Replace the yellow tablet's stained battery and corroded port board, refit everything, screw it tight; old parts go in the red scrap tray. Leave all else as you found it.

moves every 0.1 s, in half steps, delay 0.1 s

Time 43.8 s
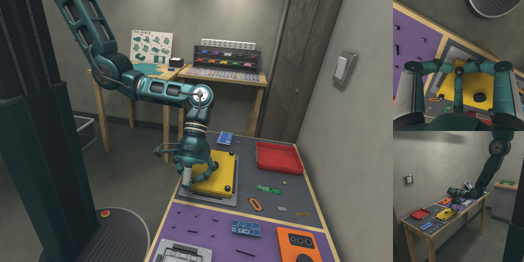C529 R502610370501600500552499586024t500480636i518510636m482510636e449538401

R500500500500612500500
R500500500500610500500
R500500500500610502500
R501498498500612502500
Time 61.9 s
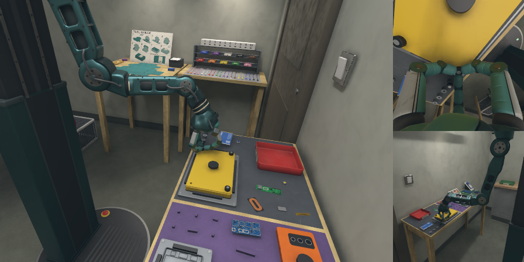C529 R511610415500600499402500518010t500487636i513507636m489506636e428546413

R501498498502512500500t500499500i500500501m500500501
R500500498502530500500i501501500m499500500
R500500498502548500500t500498500i502501500m499501500
R500502500500574500500t500498500m499501499
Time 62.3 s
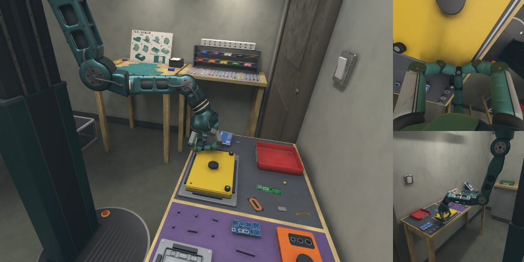C529 R511610414500600500407501537014t500485636i514508636m487507638e429545414

R500502500500596502500t500495500i504502500m496502499
R502500501500608500500t500494500m494503499
R502498501500610500500t500496500
R502498501500612500500t500499500m498501500
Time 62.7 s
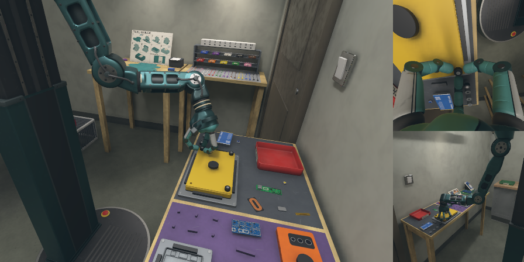C529 R511610414500600500455500589024t500479636i517510636m482510636e439542418

R502500500500612500500
R500500500500612500500
R500500500500610502500
R500498500500610502500
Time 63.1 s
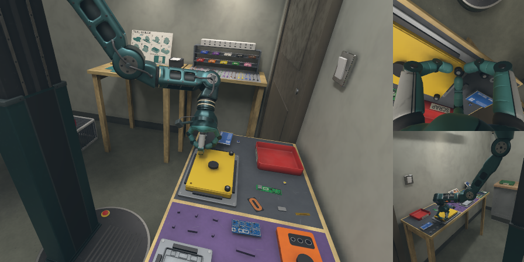C529 R511610415500600500533500594025t500479636i518510636m482510636e454535420

R501498498500612502500
R501500498500612500500
R501500498500610500500
R500500500500610500500
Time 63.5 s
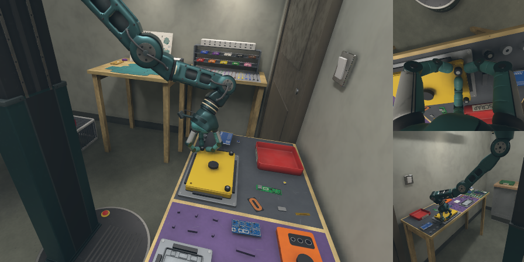C529 R511610414500600500591500542025t500479636i518510636m482510636e467525417

R500498500500612502500
R500498498500612502500
R500498498500610500500
R498500499500610500500
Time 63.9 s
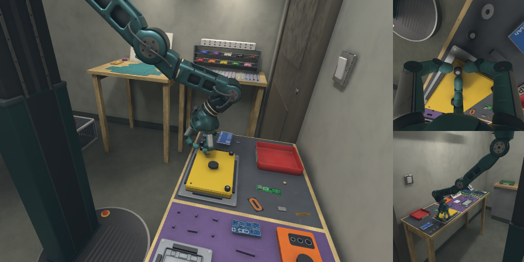C529 R511610414500600500589500455025t500479636i518510636m482510636e468525410

R498502500502612500500
R500500500502612500500
R498500500500610500500
R498500500500610500500
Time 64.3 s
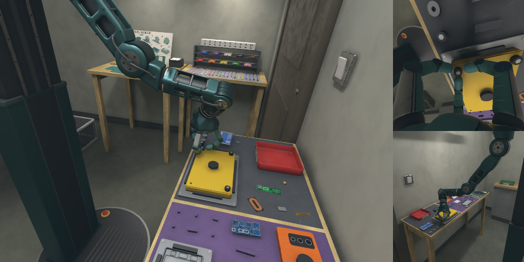C529 R511610414500600500530500405025t500479636i518510636m482510636e455534406

R498502500500610500500
R498500499500612500500
R498500500500612498500
R498500500500610498500
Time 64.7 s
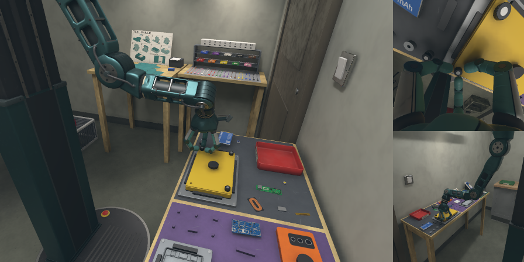C529 R511610414500600500461500408025t500479636i518510636m482510636e440542407

R498500500500610500500
R500500500500606500500
R500500502500600498500
R501500504500576498500
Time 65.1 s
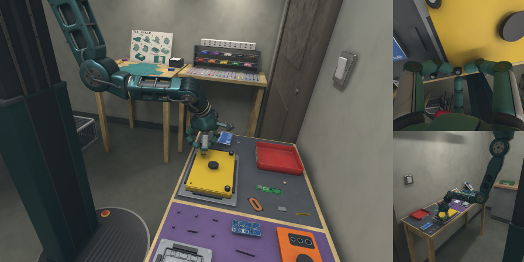C529 R511610414500600500408500460025t500479636i518510636m482510636e430545411

R501500504500540498500
hold
hold
hold
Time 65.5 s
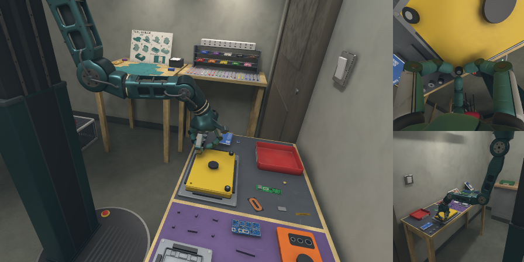C529 R511610415501600499403500476025t500479636i518510636m482510636e428546412

hold
hold
R498500499
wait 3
Rt500505500i496498500m504498500
hold
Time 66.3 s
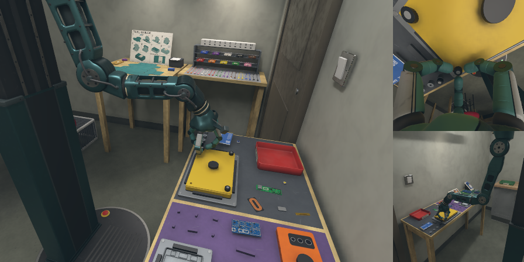C529 R511610414501600499403500476023t500480636i517510636m483510636e428546412

Rt500505500i496498500m504497500
Rt500504500i496497500m504497500
Rt500499500i496498500m504497500
Ri499500500m504497500
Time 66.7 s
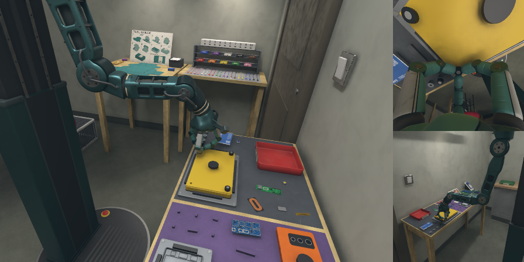C529 R511610414501600499403500476013t500484636i513507637m488507637e428546412

Rt500502499i497498498m503499498
Rt500507497i492496494m507496494
Rt500508496i491495493m509495493
hold
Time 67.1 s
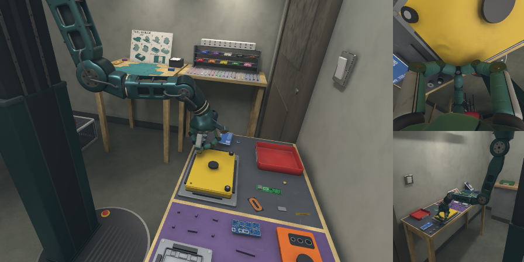C529 R511610414500600499403500476011t500486636i512507636m489507636e428546412

R500500500500480500500
R500500500500442500500
R500500500500412502500i491495494
R500500500500396500500t500506496
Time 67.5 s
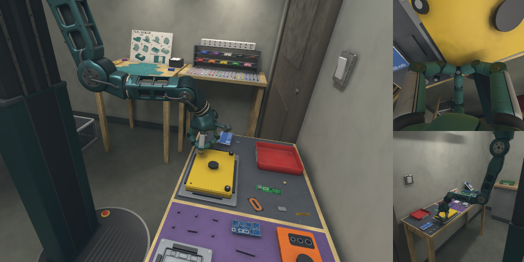C529 R511610414500600499422500437011t500486636i512507636m489506636e431545410

R500500500500388500500t500507495i489494492m510495492
R500500500502384500500t500508494i488494491m511494491
R500500500502382500500i488493491
R500500500500382500500
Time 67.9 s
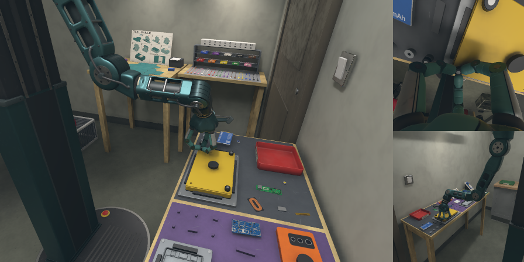C529 R511610414501600500484500401011t500486636i512507636m489506636e444541407

R500500502500384500500
R500500502500384502500
R500500502500384502500
R500500502498382500500
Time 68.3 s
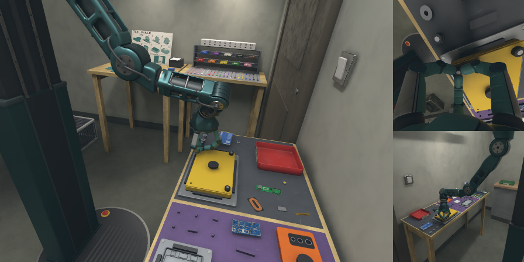C529 R511610414500600501562500422011t500486635i512507636m489507636e460531407

R499500502500382500500
R499500502500382500500
R499500502498384500500
R499500502498384500500
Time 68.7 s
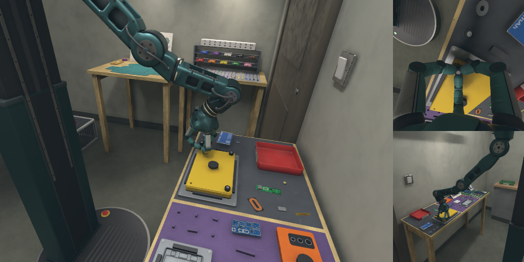C529 R511610414500600501600500494011t500486635i512507636m489507636e469524412

R498500500498384500500
R498500500500382498500
R498500500500382498500i487494491m512494492
R498500500500382498500i487494491m512495492
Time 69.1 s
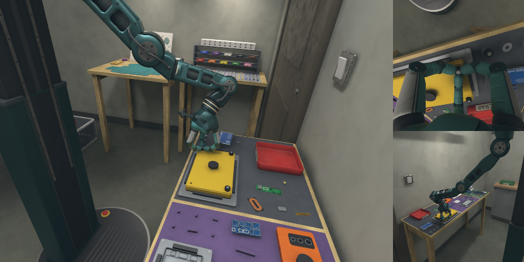C529 R511610414499600501571500570011t500486635i512507636m489507636e463529419

R498500500498382499500i487494490m512495491
R498500500500382498500i487494490m512495491
R498500500500382498500i487494490m512495491
R498500500499382496500i487495490m512495491
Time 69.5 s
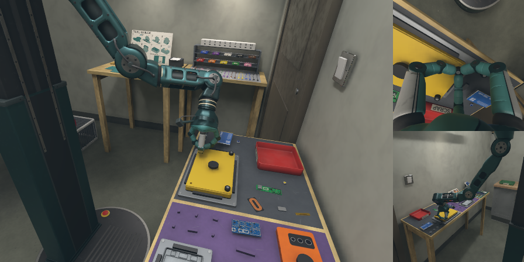C529 R511610415498600501496499600011t500486635i512507636m489507636e448538419

R498500500499382496500i487495490m512495491
R498500499501382498500i487495490m512495491
R498500499501384498500i487495490m512495491
R498500499501390496500i487495491m512495492
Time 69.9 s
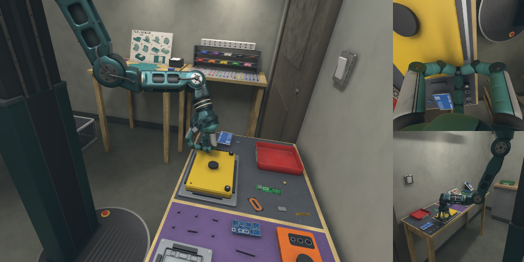C529 R511610415498600500423499564011t500486635i512507636m489507636e434544416

R498500500501398496500i487495491m512495492
R500500500499430496500i487495491m512495492
R500500500500468498500i487495491m512495492
R500500500501492498500i487495491m512495492
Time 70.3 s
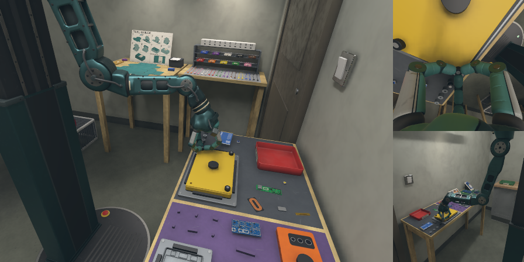C529 R511610414499600499402500519011t500486635i512507636m489507636e429546413

Ri487495491m512495492
Ri487495491m512495492
Rt500506496i490497493m509497494
R500500500500504500500t500503498i495498497m504498497
R500500500500510500500t500499500i500500501m501500500
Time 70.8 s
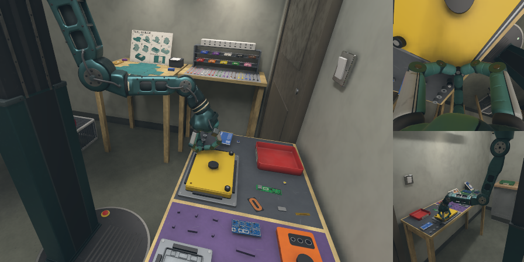C529 R511610414500600500402500518011t500486635i512507636m489507636e428546413

R500500500500526500500i501501500m499500500
R500500500500544500500t500498500i502501500m499501500
R500502500500570500500t500498500m498501500
R500502500500594500500t500496500i503502500m497502500
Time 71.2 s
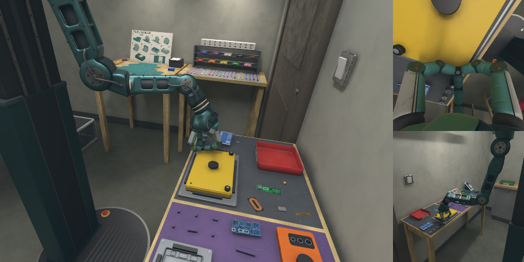C529 R511610414500600500412500548015t500483636i513508636m487508636e430545415

R502500500500608500500t500495500i504502500m494503500
R502498501500612500500t500497500i504502500
R502498501498612500500m498501500
R502498501498610500500t500501501
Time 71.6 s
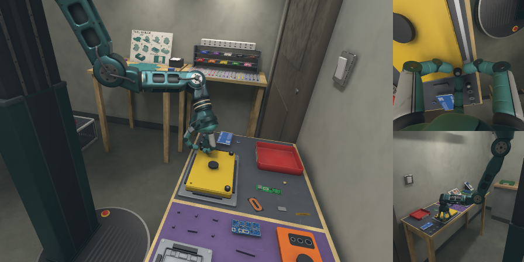C529 R511610414500600500463500593025t500479636i517510636m482510636e442541418

R502500501500610500500
R502500500500612500500
R500500498500612500500
R500498500500610502500
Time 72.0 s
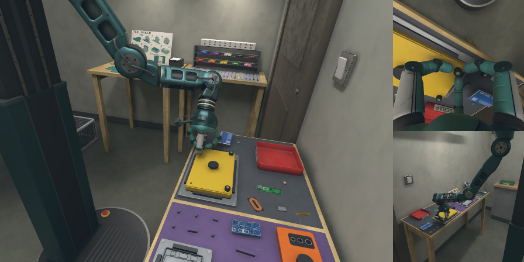C529 R511610415500600500541500591024t500480637i518510636m482510636e457533420

R500498500500610502500
R501498498500612500500
R501500498500612500500
R501500498500610500500
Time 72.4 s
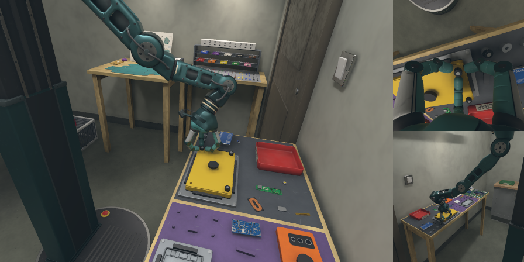C529 R511610415500600500594500534024t500480637i518510636m482510636e468524415

R500500498500610500500
R498500499500610500500
R500500500502612500500
R500500500502612500500
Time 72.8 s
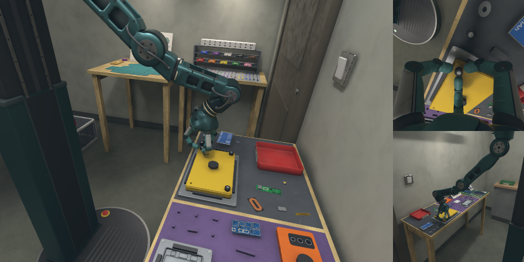C529 R511610414500600500590500457024t500480637i518510636m482510636e465527409

R498500499502612500500
R498500499500610500500
R498500500500610500500
R498500500500610500500
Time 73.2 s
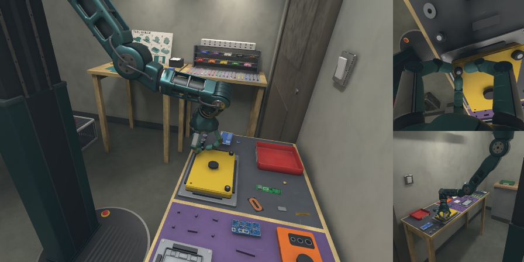C529 R511610414500600500523500403024t500480637i518510636m482510636e452536406

R498500500500612500500
R498500500500612500500
R498502500500610498500
R498502500500610498500
